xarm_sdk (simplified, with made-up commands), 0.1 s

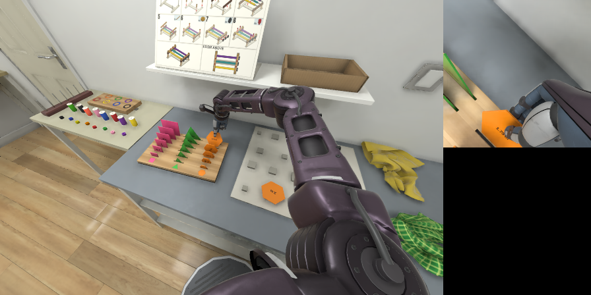R 609 -264 79, -20 34 -92, 77 -53 -36, 0, tips 12 30 104, 20 43 106, 5 41 104, -8 36 48, -18 35 43. Base. Head -28 47. Camera 122 -40 557, 60 -32 -73, -47 -88 0
arm.set_servo_cartesian([608.5, -264.2, 78.9, -158.6, -8.9, 52.2])
arm.set_gripper_position(0)
arm.move_thumb(12.2, 29.6, 103.8)
arm.move_index(20.2, 43.0, 105.6)
arm.move_middle(4.9, 40.6, 104.4)
arm.move_ring(-8.2, 35.9, 47.5)
arm.move_little(-18.4, 34.7, 43.3)
base.move(0.0, 0.0, 0.0)
head.move(-28.0, 46.9)

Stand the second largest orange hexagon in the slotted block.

arm.set_servo_cartesian([607.8, -261.0, 74.1, -156.8, -7.1, 51.4])
arm.move_thumb(11.6, 36.3, 101.9)
arm.move_index(19.5, 40.8, 104.4)
arm.move_middle(5.1, 37.4, 103.3)
arm.move_ring(-8.3, 35.9, 47.6)
arm.move_little(-18.1, 34.7, 43.3)
base.move(0.0, 0.1, 0.0)
head.move(-28.1, 46.9)
